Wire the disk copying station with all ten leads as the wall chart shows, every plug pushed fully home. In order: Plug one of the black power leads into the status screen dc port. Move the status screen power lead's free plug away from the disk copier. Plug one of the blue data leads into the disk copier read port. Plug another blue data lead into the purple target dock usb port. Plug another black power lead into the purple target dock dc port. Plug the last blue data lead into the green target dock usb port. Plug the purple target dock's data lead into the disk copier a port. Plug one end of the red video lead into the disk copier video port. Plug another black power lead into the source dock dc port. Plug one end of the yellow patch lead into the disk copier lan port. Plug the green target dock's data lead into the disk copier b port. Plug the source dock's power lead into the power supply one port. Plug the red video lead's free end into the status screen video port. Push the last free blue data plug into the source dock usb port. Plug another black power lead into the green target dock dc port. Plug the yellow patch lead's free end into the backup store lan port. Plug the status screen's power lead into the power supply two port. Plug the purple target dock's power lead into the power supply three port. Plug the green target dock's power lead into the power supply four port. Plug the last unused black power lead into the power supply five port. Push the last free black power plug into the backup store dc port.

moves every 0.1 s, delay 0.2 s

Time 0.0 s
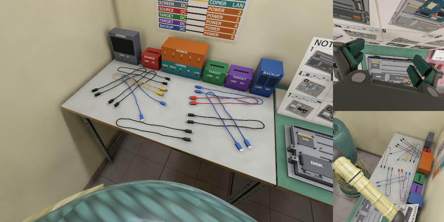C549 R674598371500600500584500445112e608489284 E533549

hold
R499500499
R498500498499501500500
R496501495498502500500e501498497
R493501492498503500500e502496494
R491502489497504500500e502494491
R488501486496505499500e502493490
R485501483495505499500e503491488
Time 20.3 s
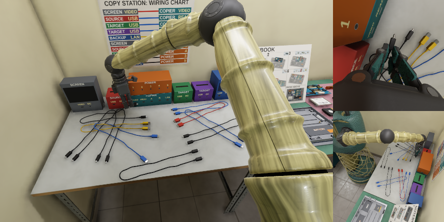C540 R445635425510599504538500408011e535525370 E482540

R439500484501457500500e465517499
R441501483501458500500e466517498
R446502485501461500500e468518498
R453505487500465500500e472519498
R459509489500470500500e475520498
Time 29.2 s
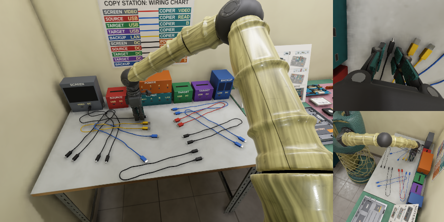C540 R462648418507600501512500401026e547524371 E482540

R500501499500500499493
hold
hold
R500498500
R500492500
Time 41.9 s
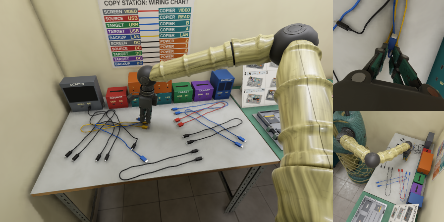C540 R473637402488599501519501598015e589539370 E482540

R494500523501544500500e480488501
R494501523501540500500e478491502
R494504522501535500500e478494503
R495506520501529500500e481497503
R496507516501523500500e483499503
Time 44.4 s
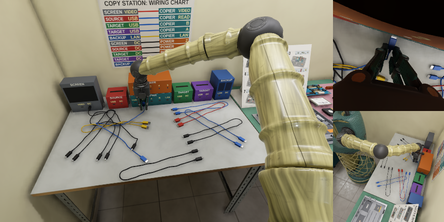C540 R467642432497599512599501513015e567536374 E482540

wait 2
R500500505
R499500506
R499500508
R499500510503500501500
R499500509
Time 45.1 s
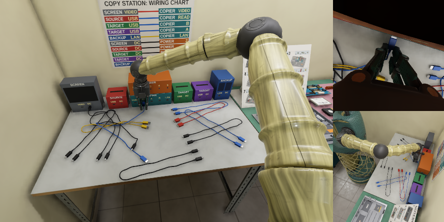C540 R467642433497599512599501513015e566536375 E482540

R499500509
hold
hold
R499500506502500500500
R499500504
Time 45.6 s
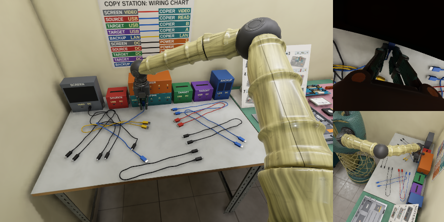C540 R467642434497599512599501513015e566536375 E482540

R500500501501500500500
R500500500500500500513e503502500
R500500499
hold
hold
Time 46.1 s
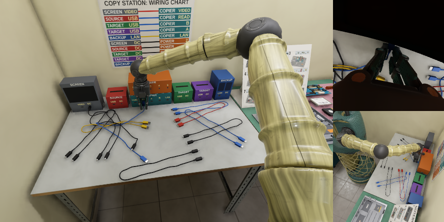C540 R467641433497599511599501513018e566536374 E482540

R499498499
R500494498
R501489496
R501480492
R502473487500499500500e511486493
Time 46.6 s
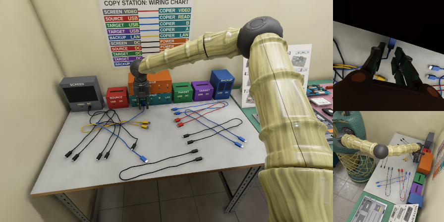C540 R467640432497599512599501513028e566536374 E482540

R506470486500496500500e515487493
R510474487499492500524e519488492
R514481493499487500500e521495494
R517490498499482499500e523503496
R522496504499476499500e526510498
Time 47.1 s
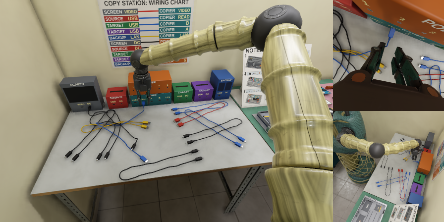C540 R470627427496599512598501522034e573529370 E482540

R527499506499471499500
R532500507498466499500
R535500508498461499500e534519496
R538500509499458499500e535520495
R540500510500457499500e533517493
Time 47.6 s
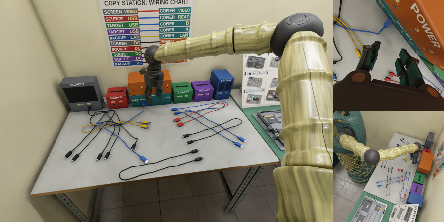C540 R484625429493600507574501568052e587533369 E482540

R538499509500459499500e528514493
R534499508500462498500e523513494
R529499507500467498500e517510495
R525500506500472499500e515508495
R520500504500477499500e511506496
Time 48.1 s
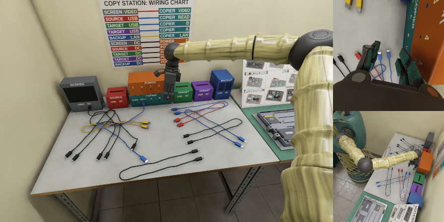C540 R504625434492600500509500600052e604542365 E482540

R516499504500482499500e508504497
R510499502500488499500e505502498
R506499501500493499500e503502499
R502500500
hold
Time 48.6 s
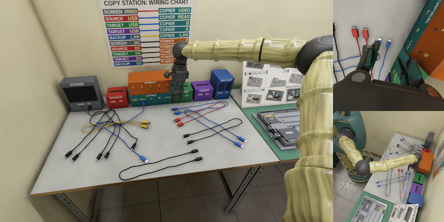C540 R513624436493600498474501597052e609545363 E482540

hold
hold
R501505500500500500478
R502513500
R504524501500501500500
R505533502501502500500
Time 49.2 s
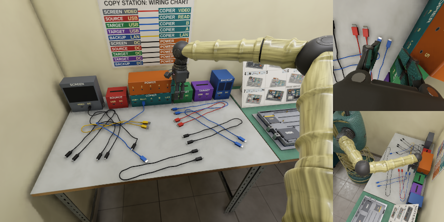C540 R514625436494600498473501596052e610545363 E482540

R506536501e503517503
R505534500500501500500
R503527501
R500521500
R499513499
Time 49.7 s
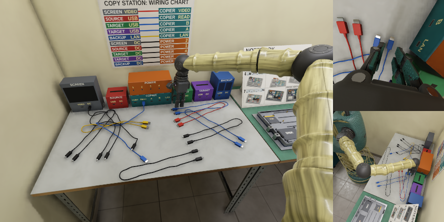C540 R516642437494600498475501597030e610552365 E482540

R500507499
R500503500
hold
hold
R500501500500500501490
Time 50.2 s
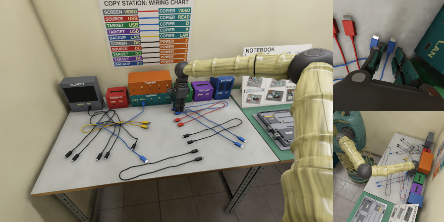C540 R517649437494600498475500597030e609554366 E482540

R500501500500500501490
R500501500500500500490
R499501500500500500492
hold
hold
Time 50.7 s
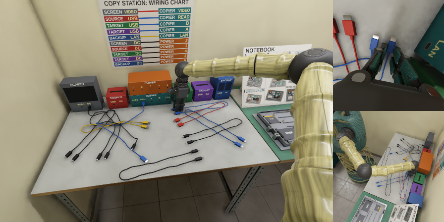C540 R517649437494600498475500597017e610554366 E482540

R500498499
R500492499
R500483500500502500500
R502475500500505500500e504491496
R504475499500510500500e508493494
R507482499500515500500
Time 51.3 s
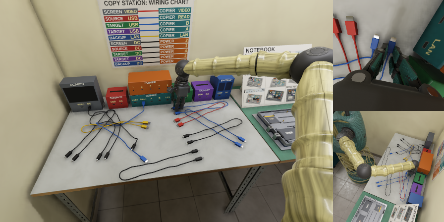C540 R517645437493600498476500597015e610553365 E482540

R510491499500521500500
R512496500500527500500
R515498499500533500500e510495493
R518500499499538500500e512497492
R523500499500541500500e515498490
